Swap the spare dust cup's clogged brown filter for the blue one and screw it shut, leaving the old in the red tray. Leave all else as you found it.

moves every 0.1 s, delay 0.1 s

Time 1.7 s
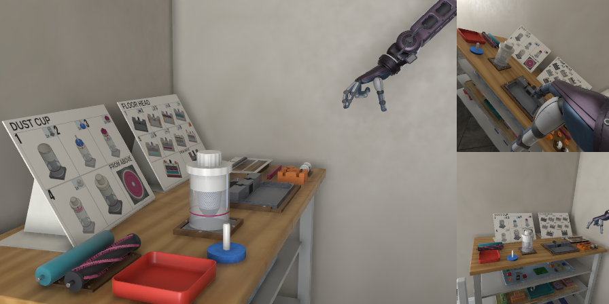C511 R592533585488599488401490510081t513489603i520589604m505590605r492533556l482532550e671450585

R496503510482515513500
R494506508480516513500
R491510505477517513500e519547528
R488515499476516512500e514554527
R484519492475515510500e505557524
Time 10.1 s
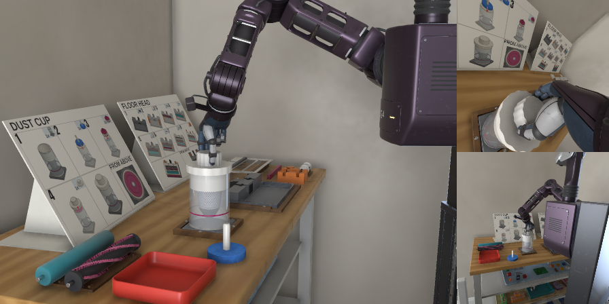C511 R488558524500600500468500595048t514510605i520570605m505571605r492533552l483533547e523468543

R501499499501483500500
R501499499500476500500t498536489r500500498l500500498
R501499499500463500500e507502531
R500499498500451500500t493536490m501483496r500501498l500501498e509515555
R501499498500445500500e513530570
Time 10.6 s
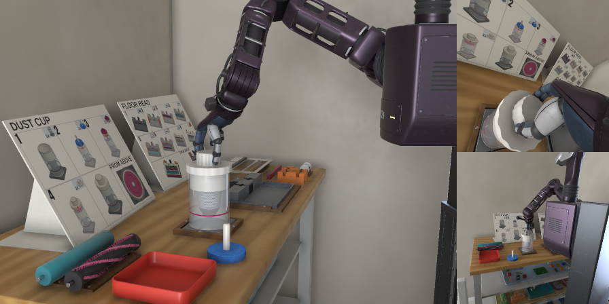C511 R488558524501600500430501572048t519510605i519570605m504570605r492533549l482533544e525467550

R501499499500444501500e520540574
R501499500499444501500e528545571
R501499500499444501500t501537489i499481497m500482495r500501499l500501500e532544560
R500499500500445501500e530531544
R500500500500446500500
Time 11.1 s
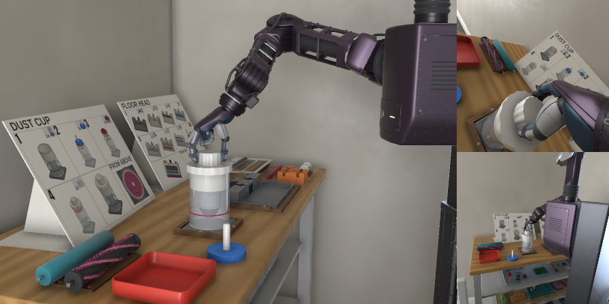C511 R488557524501600500402501482048t511509605i520569605m506571605r492535548l482534543e536485583

R500500500499453500500
R499499500499461500500
R499499500499466500500t503537489r499501499e502508504
R499499500500466500500
R499500500499463500500
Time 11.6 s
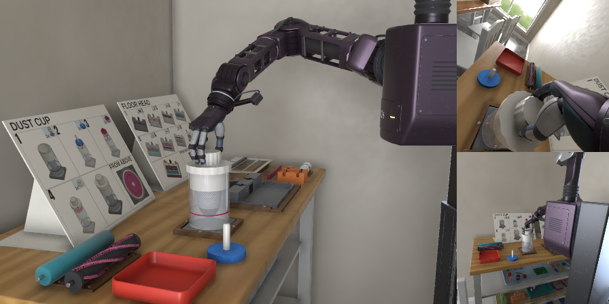C511 R488557524500600501440501420048t511509605i521569605m506571605r491536547l482535543e542487589

R500500499499461500500
R500500498499455499500
R500500498500449499500
R500500498500445499500e470514471
R501500497499445499500t504537489m499481495e470506466
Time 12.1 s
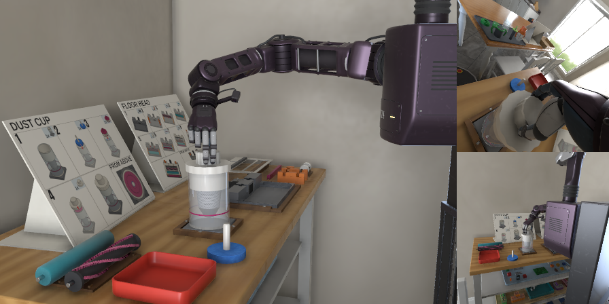C511 R488557525499600501513501401048t511510605i521569605m506571605r491536547l482535543e536499586

R501500497499461499500
R501499497500482499500
hold
hold
hold
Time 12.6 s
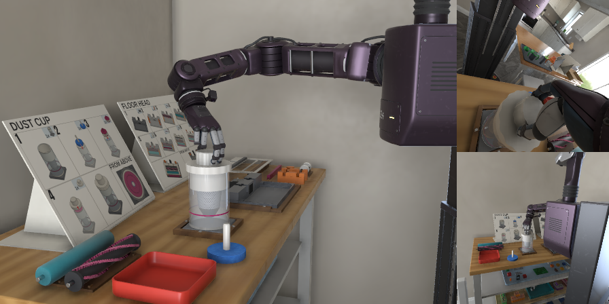C511 R488557525499600500555500416048t513509605i521569605m505571605r491536547l482535543e528501577

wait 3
R501499498
hold
hold
R501499498500501500500t502532492i497483498m500484497
R501499498500503500500t501514498i499493499m500493499
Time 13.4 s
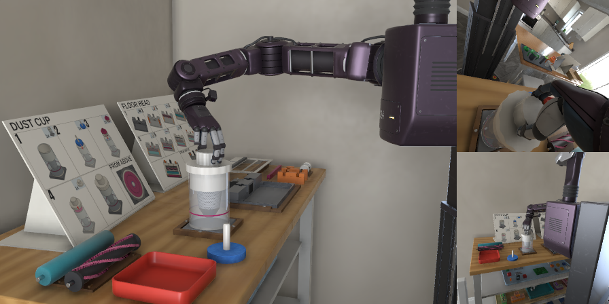C511 R488557524500600500555500416048t513509605i521569605m505571605r491536547l482535543e527501576

R501499499500505500500t500499500i500501500m500501500
R500500499500510500500t500497500i501503500m500503500
R500500499500526500500t500496500i500504500m500504500e514494517
R501499500500543500500t500490499i499509500m500509500r500500502l500500501
R502499500500551500500t500494500i499508500m500505500r500499503l501498503
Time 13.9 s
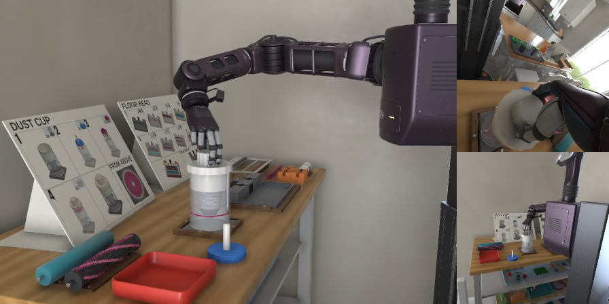C511 R488557524500600501531501405057t513505605i521574605m505575605r491536547l482535543e530500580

R502499499499552500500t500498500i499503500m501500500r500498506l501498504e525484523
R501499498499547501500i500497500l500499502
R501499498500542501500t500502500i500496500m500498500r500500503l500500501
R501499498500538500500r500500502l500500501
R502499499499535500500e506483500
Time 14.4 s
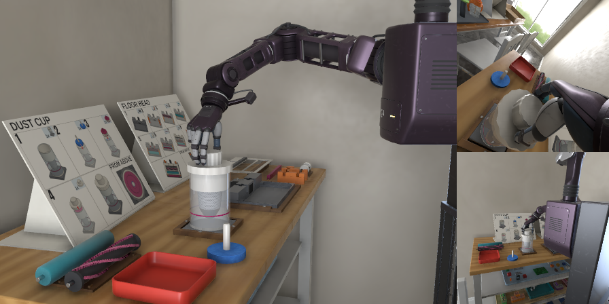C511 R488557524500600501451501413063t513501604i520577605m505577605r491534553l482533547e540491589

R502499499499533500500r500500502l500500501e505500504
R501500499500535500500l500500501e502516506
R500499499500541500500l501500501
R499499499500549501500l501500501
R499499498500553501500l501500501
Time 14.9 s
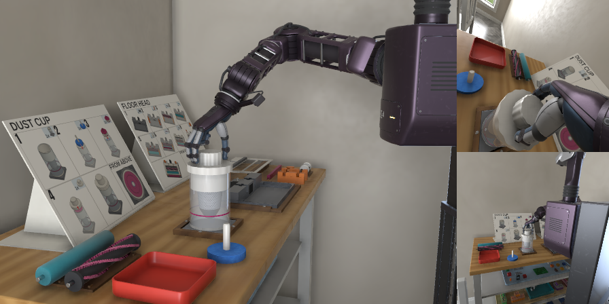C511 R489557524501600500408501461062t513502604i520576605m505577605r491534555l482533549e541491590

R499499498500554501500l500500501e472494470
R500500498500553500500l500500501e469478457
R500499498501553500500e470463446
R501500499501554499500e475458437
R501499500502554499500e482459434
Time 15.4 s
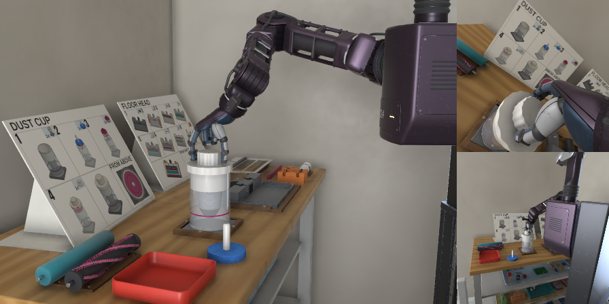C511 R488557524500600499413501550062t513502604i520576605m505577605r491534555l482533550e528485573

R501499501502555499500e488465433
R501498500501553500500e494472437
R501498499501536500500e498483457
R500498498501516500500
hold
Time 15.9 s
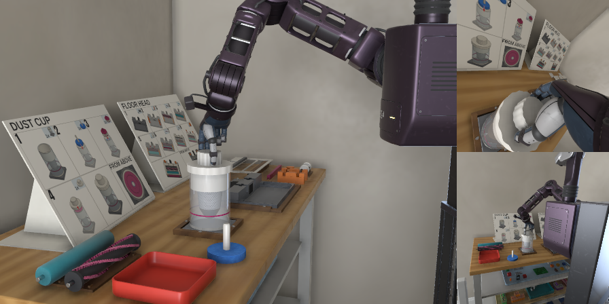C511 R488557524500600500474500596062t513502604i520576605m505577605r491534555l482533550e523469544

R501499500500500500500
hold
hold
Rt500506500i500495500m500495500
hold
Ri500495500m500495500
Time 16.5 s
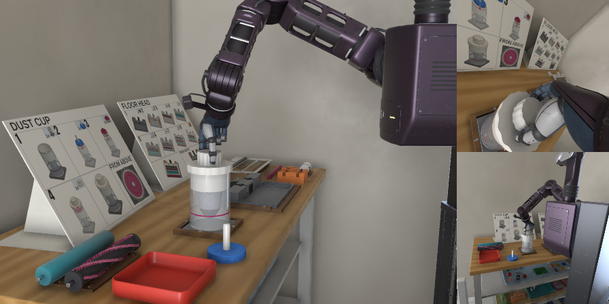C511 R488557524500600500475500597060t513503604i520575605m505575605r491534555l482533550e523469543

Rt499500500i500495500m500495500
Ri500495500m500495500
Ri500495500m501500500
Rt500509500i499498500m500497499
Rt501519498i499494499m500493498r500500497l500500498
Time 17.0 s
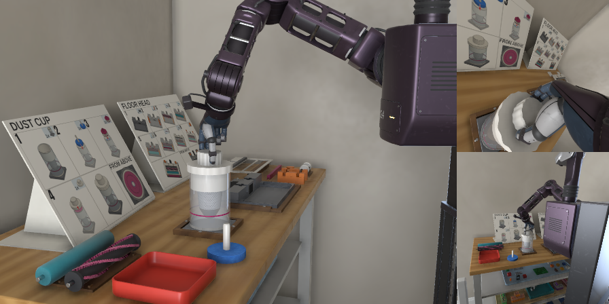C511 R488557524500600500475500597052t513504604i520568605m505570606r491534555l482533550e523469543

Rt502528496i499490498m499488497l501500498
Rt502526496i499489498
R501499500500496500500t502526495i499487498m500486497r500500498l501501498
R502499500500488500500t501526496r500500498
R502499500500475501500r500500498l500500498
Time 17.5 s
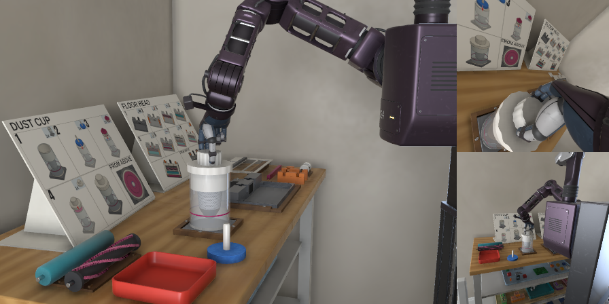C511 R488557524500600500471500596048t514508604i520568605m505569605r491534552l483533547e523469543

R502499499500458500500
R502499499500446500500r500500498l500500498e512500542
R503499499500441500500e514517563
R502499499500441500500e519533575
R502499499499441500500r500501498l500501499e526543575
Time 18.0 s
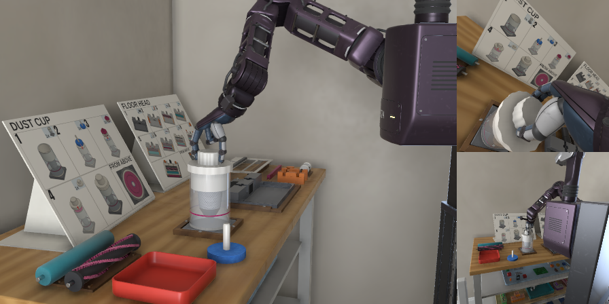C511 R488557524501600500410501545048t514507605i520568605m505569605r492534549l482534544e528469560

R502499500499441501500e532546568
R502499500500441501500e532535552
R501500500500445501500
R501500500499455500500
R501499499499464500500
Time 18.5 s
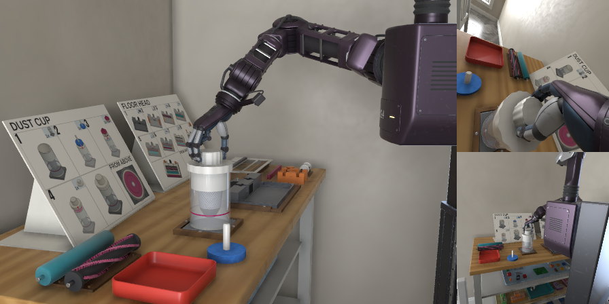C511 R489557524501600501414501449048t514508605i520568605m505569605r492535548l482534544e540486587

R500499500499467500500e502501502
R499499500499467501500
R499499500500465501500
R500499499500464500500
R500499499500459500500t499526496i499487499r500501499l500501499
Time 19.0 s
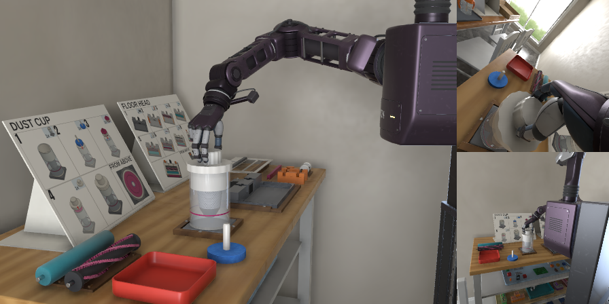C511 R488557524500600501457501410048t514507605i520568605m505569605r492535548l482534544e541489589

R501499499500450500500e481521486
R501499499500444500500
R500499498499441500500
R500499498499452499500e475508470
R501499498500474500500
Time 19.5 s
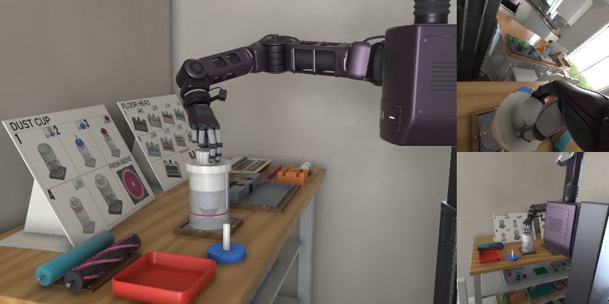C511 R488556524500600499543499410048t513507605i521568605m505569605r492536547l481535543e531499581

hold
hold
hold
hold
R501499499501501500500t500520497i499491499m500491498
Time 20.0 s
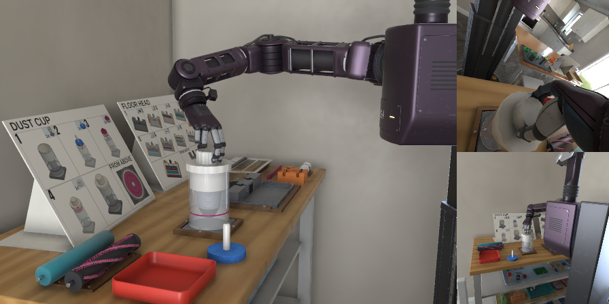C511 R489556524500600499555500417048t513507605i521568605m505569605r492536547l481535543e527499576

R501500499500503500500t500507500i500497500m500497500
R501500499500506500500t500499500i500501500m500501500
R501499499500511500500t500497500i500503500m500503500
R500500499500526500500t500495500i500505500m500505500
R500500499500542500500t500494500i499508500m500506500r500500503l501498502e523492526
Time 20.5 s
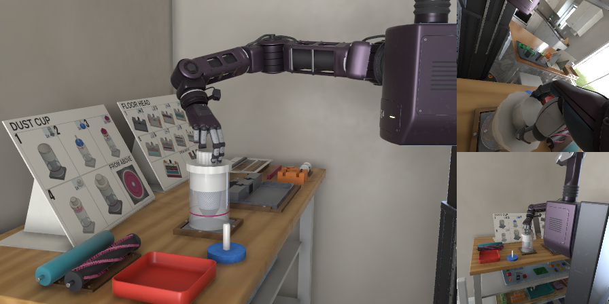C511 R488556524500600500544500410054t512505605i521571606m506572605r492536547l481535543e529499578

R502499500500551500500t500498500r500499503l501497503
R502498499500552500500i499503500m500502500r500500504l500499503
R502499499499547500500r500500503l500499502e520477514
R501499498500541501500t500501500i500499500r500500503l500500502
R501499498500537500500e508471499
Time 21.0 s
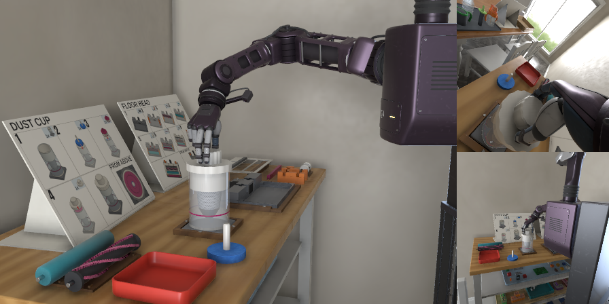C511 R488556524500600500463500407063t512502605i520577606m506577605r492535552l482533546e540492589

R501499498500535500500r500500502l500500501e505482499
R502500499499533500500l500500501e504500503
R501500499500533500500l500500501e502516507
R500499499500539500500r500499501l500500501
R499499499500548501500l500500501
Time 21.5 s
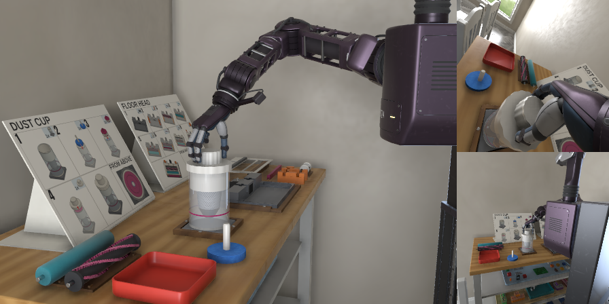C511 R489557524501600500417501444062t512502605i520576606m506577605r492535554l482533548e542487590

R499499498500553501500l501500501
R499499498500554501500r500500501l501500501e473495471
R500500498500553500500e470478458
R501500499501554500500l500500501e470464445
R501499499501554500500e475458436
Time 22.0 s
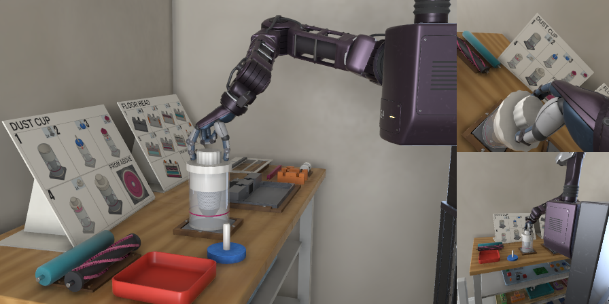C511 R489557524500600499405501531062t512502605i520576606m506577605r492534556l482533550e532487579

R501499500502554500500e482459432
R501499500502554499500e489465432
R500498500501553499500e493474437
R500498499500538500500
R500498499501517500500
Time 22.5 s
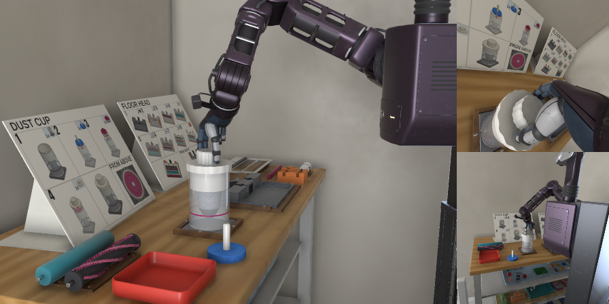C511 R488556524500600500467500594062t512502605i520576606m506577605r492534556l482533550e523469547

Re500499494
hold
R501499499500500500500
hold
hold
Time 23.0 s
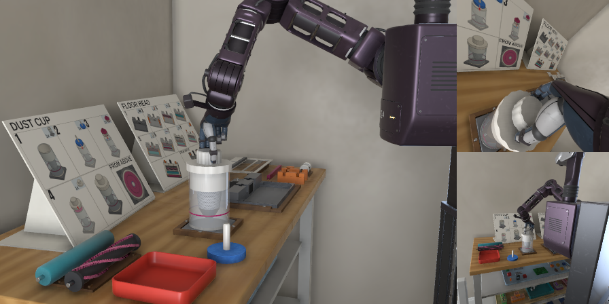C511 R488556524500600500475500597062t512502605i520576606m506577605r492534556l482533550e523468543

hold
R501500500
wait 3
Rt500504500i500496500m500495500
hold
Rt500504500i500496500m500495500
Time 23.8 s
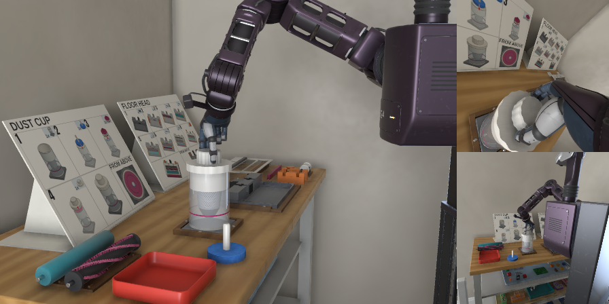C511 R488556524500600500475500597058t513504605i520574606m506574605r492534556l482533550e523469543

Rt500504500i500496500m500495500
Rt500499500i500496500m500495500
Ri500496500m500499500
Rt500504500i500499500m500498500
Rt501514499i499495499m500494498r500500498l500500498
Rt501523498i499490499m499489498
Rt502525497i499488499m499488497r500500497l501500498
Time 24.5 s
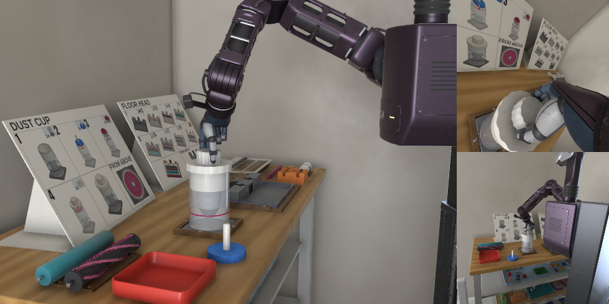C511 R488556524500600500475500597051t512506604i520570605m506569605r492534555l482533550e523469543

R501499499500497500500t502526496i499486498m500486497l501501498
R502499499500489501500r500500498
R502499499500476501500r500500498l500500498
R501499499500460500500r500500498l500500498
R502499498500447500500e512500541
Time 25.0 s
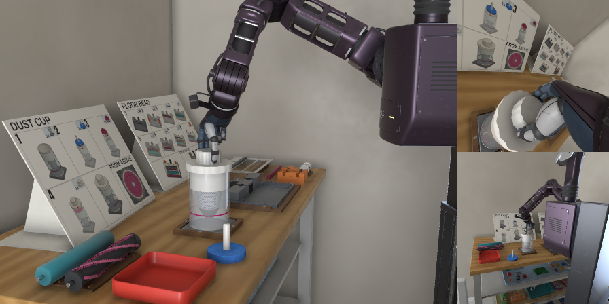C511 R488556525500600500459500591049t513507605i520569605m505568605r492534552l483534546e524467545

R502499498500442500500r500500498l500500498e514516562
R502499498499442500500e519532575
R501499499499441500500r500500498l500501498e526543577
R501499499499441500500e531546568
R501500499500441501500e531537552
